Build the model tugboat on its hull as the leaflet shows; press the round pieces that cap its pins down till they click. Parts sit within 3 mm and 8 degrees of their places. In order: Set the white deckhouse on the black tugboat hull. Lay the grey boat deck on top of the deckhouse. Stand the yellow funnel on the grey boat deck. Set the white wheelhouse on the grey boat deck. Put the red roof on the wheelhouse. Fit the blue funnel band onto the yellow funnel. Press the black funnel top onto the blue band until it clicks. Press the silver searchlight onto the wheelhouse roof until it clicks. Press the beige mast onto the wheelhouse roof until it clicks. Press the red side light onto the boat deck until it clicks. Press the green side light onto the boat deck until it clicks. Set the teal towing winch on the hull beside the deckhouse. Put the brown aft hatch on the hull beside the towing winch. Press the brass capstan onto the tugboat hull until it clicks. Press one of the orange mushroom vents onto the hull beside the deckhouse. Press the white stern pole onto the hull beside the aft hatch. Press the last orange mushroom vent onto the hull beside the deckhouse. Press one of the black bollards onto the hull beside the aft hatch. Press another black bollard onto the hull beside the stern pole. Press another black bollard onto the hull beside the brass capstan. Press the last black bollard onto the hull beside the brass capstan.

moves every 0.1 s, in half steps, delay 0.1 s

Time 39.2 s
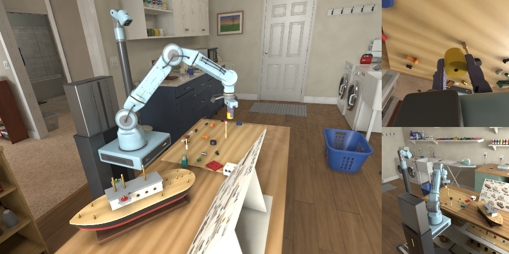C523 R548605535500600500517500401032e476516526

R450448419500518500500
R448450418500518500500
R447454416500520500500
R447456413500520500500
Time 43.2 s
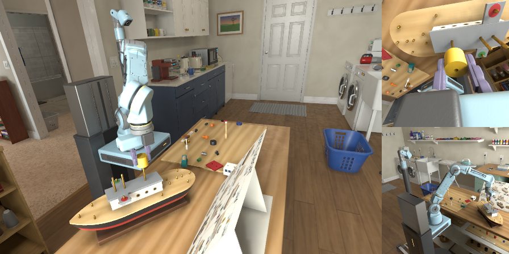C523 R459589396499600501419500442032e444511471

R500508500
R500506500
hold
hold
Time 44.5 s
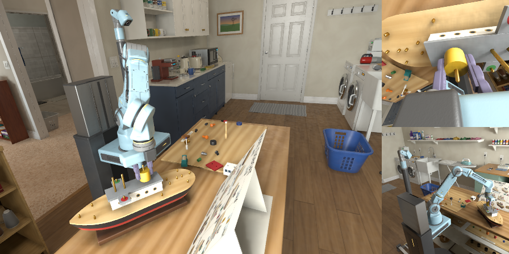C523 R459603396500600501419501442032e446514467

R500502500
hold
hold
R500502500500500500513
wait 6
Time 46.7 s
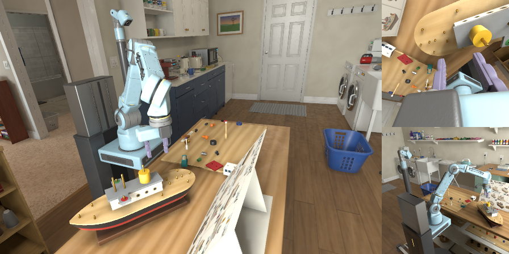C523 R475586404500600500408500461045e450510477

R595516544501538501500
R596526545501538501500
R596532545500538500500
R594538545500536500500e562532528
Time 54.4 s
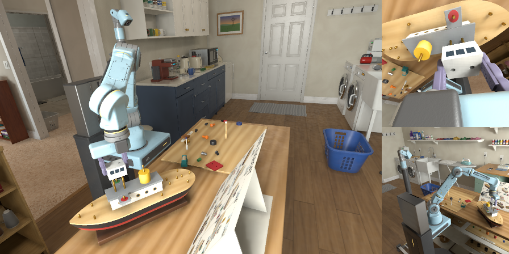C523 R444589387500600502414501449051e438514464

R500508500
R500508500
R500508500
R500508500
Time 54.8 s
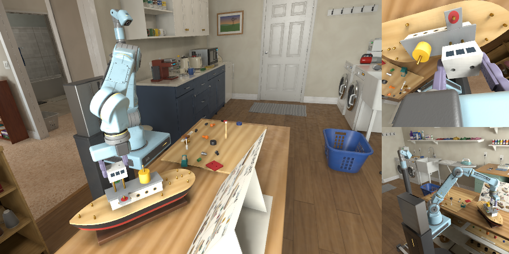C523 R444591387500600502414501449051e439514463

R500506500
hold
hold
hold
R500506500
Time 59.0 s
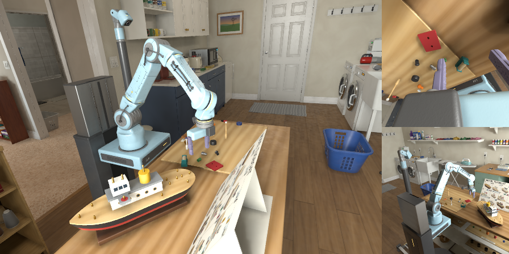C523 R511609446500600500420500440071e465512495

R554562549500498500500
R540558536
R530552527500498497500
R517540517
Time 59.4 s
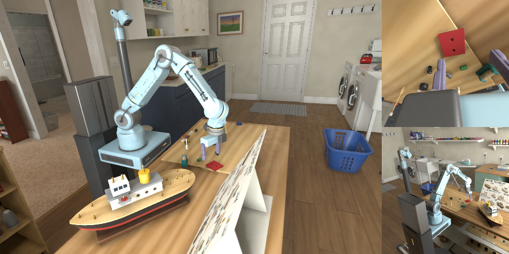C523 R522623456499600500421499439071e476519498

R507528507
R501516501
R500506500
hold
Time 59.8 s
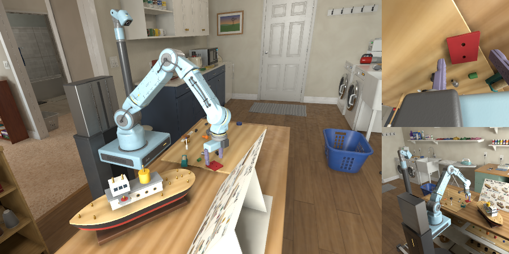C523 R525629459501600500421500439071e479522497

hold
R497506497
R495514494501500501500
R495522494
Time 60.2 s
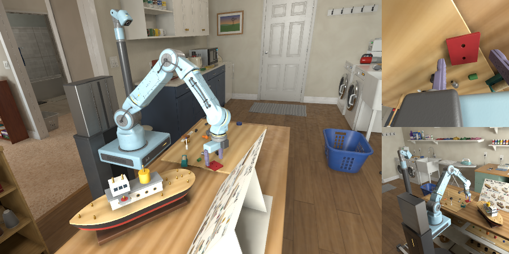C523 R524630458500600500421500439071e479523497

R496526496
R495524497
R496516498
R499506499
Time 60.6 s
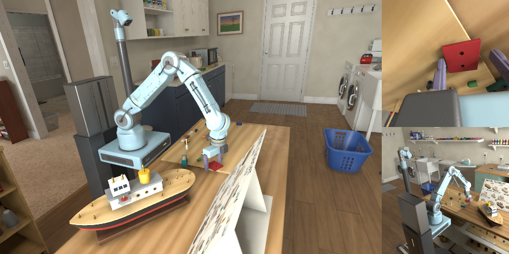C523 R523635457500600501421500439071e481525495

hold
R500500500499498501460
R500500500499498501460
R500500500500500500460
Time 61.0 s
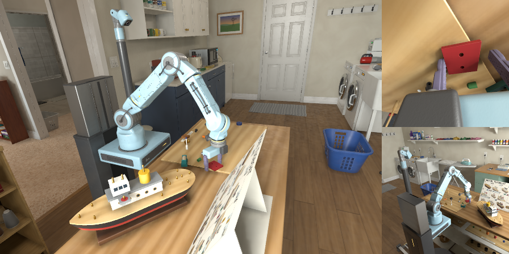C523 R523636457499600500422500438065e481526495

R500500500500502500460
R500500500500500500490
R500500500500500500490
R500500500500500500490
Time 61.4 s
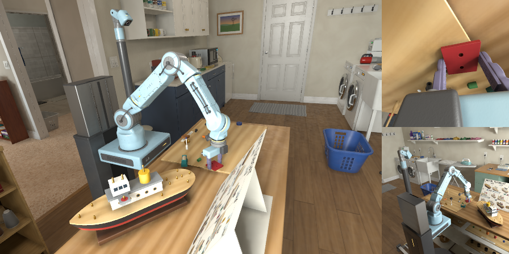C523 R523636457499600500421500438053e481526495

hold
hold
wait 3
R500490500
R499480499
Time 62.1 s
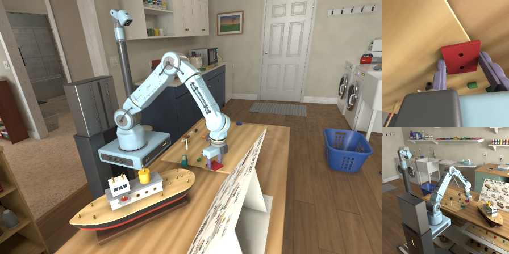C523 R523636457499600500421500438053e481526495

R492466494500496500500
R484454488500492500500
R474442480500488500500
R465434472500484500500
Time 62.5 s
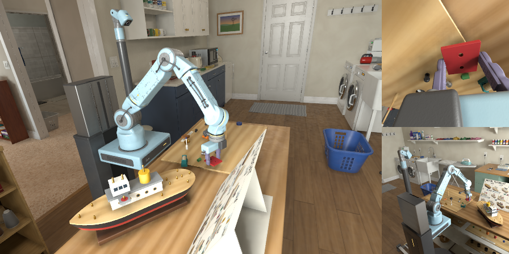C523 R521627456500600500424500435053e477521496

R454428463500480500500
R445424456500474500500
R438428451500470500500
R435432448500470500500
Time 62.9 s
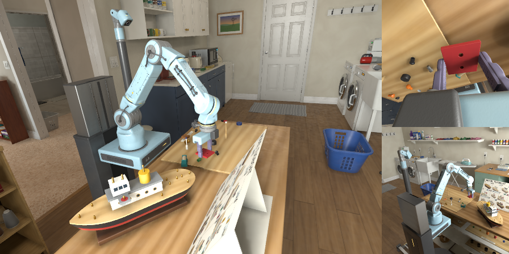C523 R510611447500600500436500423053e465512493

R432438448500468500500
R428440443500466500500
R427446442499466501500
R426452440499466501500
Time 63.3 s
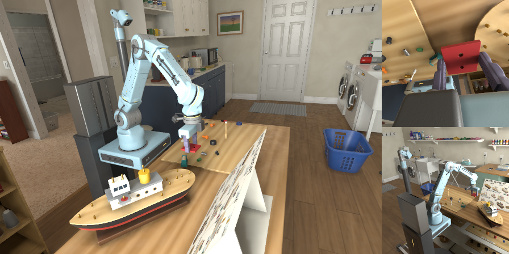C523 R495598436500600500457500410053e452506490

R423456440500464500500
R420460437500462500500
R420466437500462500500
R423470437500464500500
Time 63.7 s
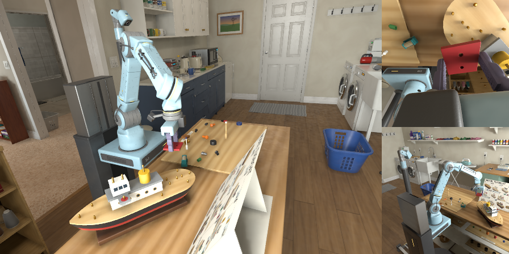C523 R478589423500600500483500401053e441503486

R420474437499464501500
R421480439499462501500
R423486440500462500500
R421492439500462500500
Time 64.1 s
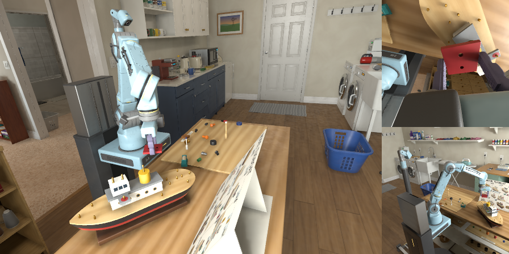C523 R461584409500600500511500401053e434503481

R421498439500464500500
R426504440500464500500
R431512446500468500500
R439518452500472500500
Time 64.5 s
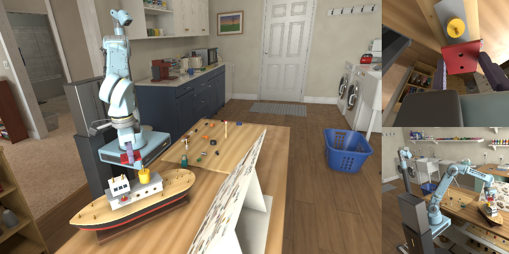C523 R444584397500600501537501407053e428505473

R454524463500478500500
R469528474500484500500
R484524488
R493518495
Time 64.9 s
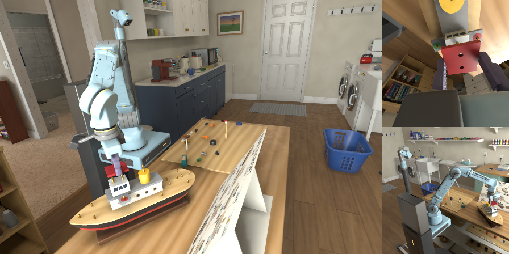C523 R435589389500600502551501414053e424509465

R500510500
R500504500499498501500
hold
R501500501500500500500
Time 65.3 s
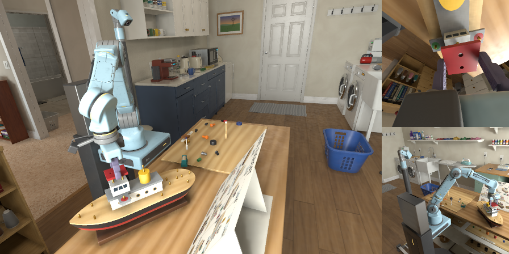C523 R435591389500600501551501414053e424510464

hold
R501504501
R501508501e507502499
R500510500500502500500e509502498
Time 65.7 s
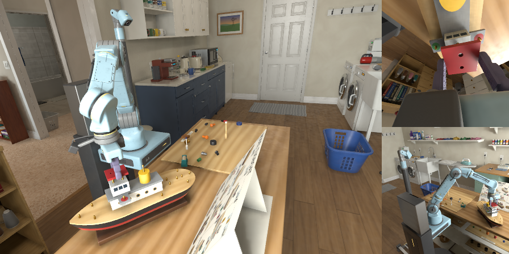C523 R435591390500600501551501414053e424510464

R500508500
R500508500
R500510500
R500512500
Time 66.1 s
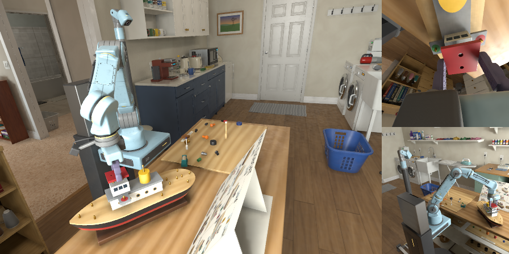C523 R435593390500600501550501414053e425510464

R500512500
R500514500
R500514500
R500512500
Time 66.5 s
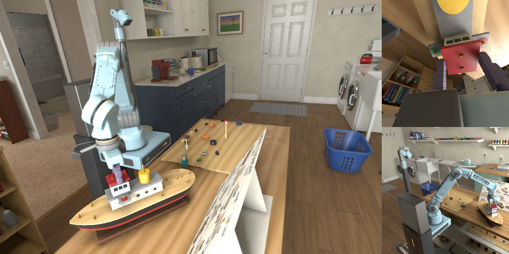C523 R435596390500600501550501414053e425511463

R500508500
hold
R500502500
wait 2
R500500500501500499510
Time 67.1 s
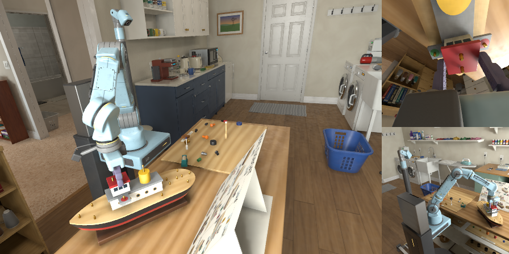C523 R435598390500600501550501414053e425511462

hold
hold
hold
R500496500
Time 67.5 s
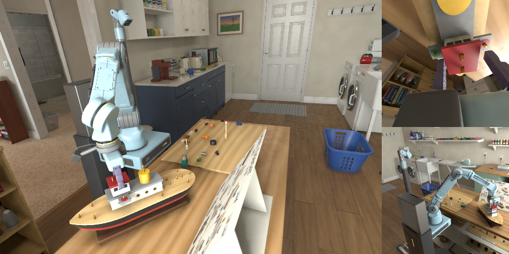C523 R435598390500600502550501414063e425511462

R499486501
R502474509
R510466520
R526464538500498500500
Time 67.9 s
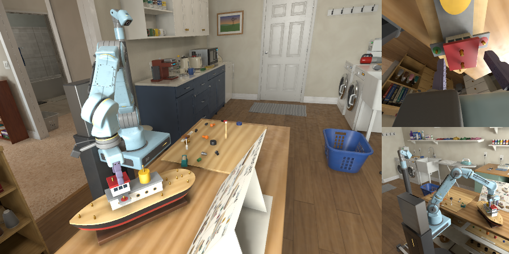C523 R435594391500600501550501414063e425510463

R541468555
R551472572500496500500
R557478583
R561482587500498500500
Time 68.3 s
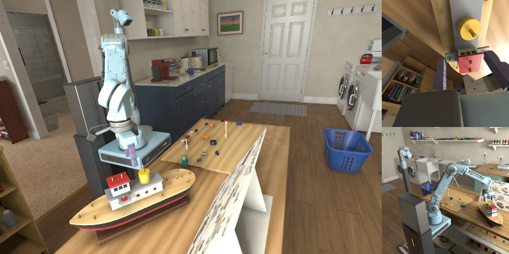C523 R445587404500600501552501415063e426504474

R565488592500496500500
R565492592
R565494592500498500500
R564498590500498500500
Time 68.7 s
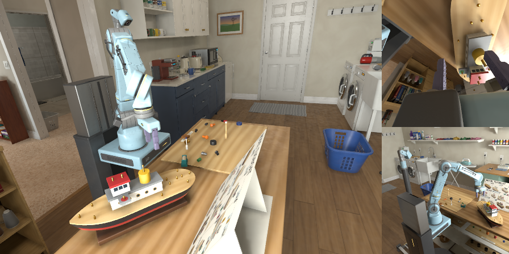C523 R459585423500600501554500416063e427498488

R564500590500496500500
R564504590
R565504592501496499500
R565506592501496499490
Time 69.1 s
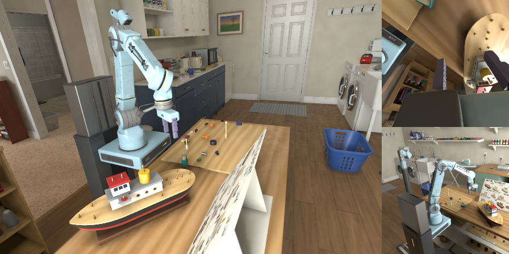C523 R473585443500600500556500417063e427495498

R564508593
R563510592501498501500
R563512589500496500500
R564514590
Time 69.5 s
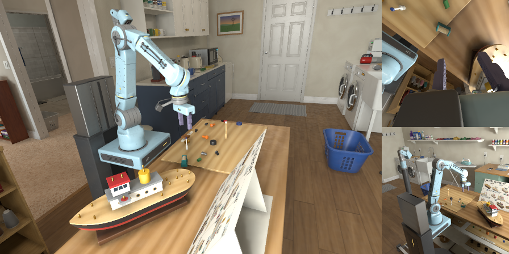C523 R487587463500600501558501418053e429495504

R564514590501498499500
R565516592503496500500
R564518590
R563518592500496500500
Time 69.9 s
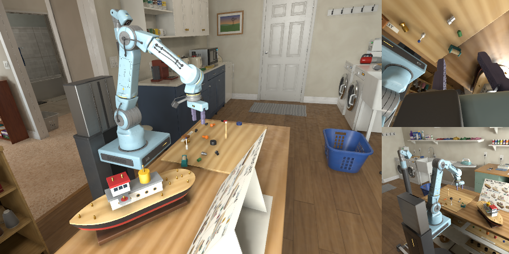C523 R501590483500600501560501420053e435496506

R563518589
R563522589
R563522589501498499500
R563524592501496499500
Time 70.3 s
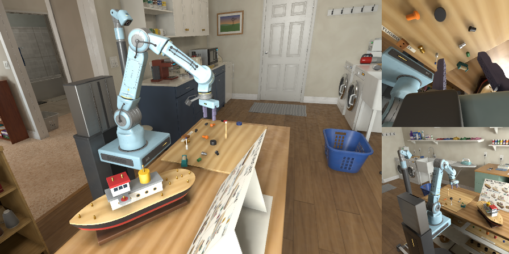C523 R517595504500600501561501421053e448500509

R561524587500496500500
R561526587500496500500
R560528589
R560528589500498500500
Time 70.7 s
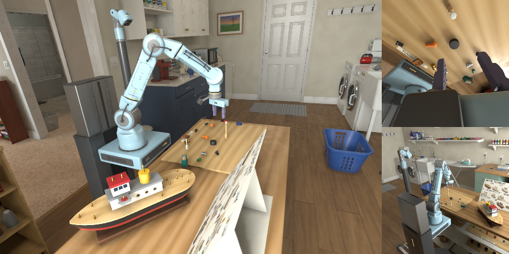C523 R529600521500600500563501423053e459504513

R561530587500498500500
R561532587501496499500
R561534587
R561536587499498499500
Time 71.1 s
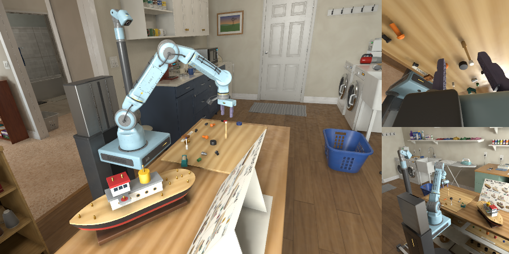C523 R542607540500600501565501424053e473513520

R560538586500498500500
R559540584500496500500
R559542581
R555544577501498499500
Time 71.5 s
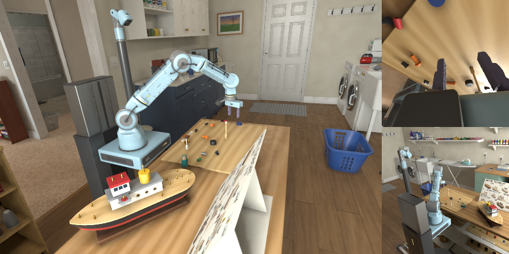C523 R556615559499600500567500425053e486526531

R547542568501498499500
R538538555
R530536543500498500500
R521532527
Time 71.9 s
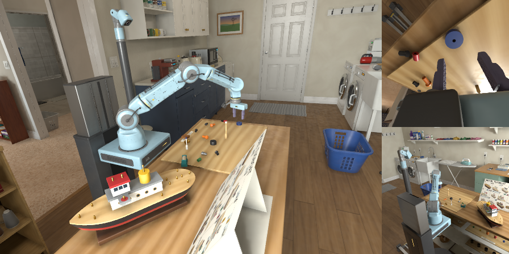C523 R565624573500600500568500426053e495542541

R511524512
R503514503
hold
hold
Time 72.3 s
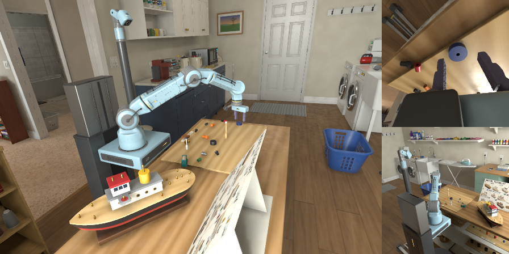C523 R567629575500600500568500427053e498548544

R500500500
hold
R499506499
R500512497
R502520496
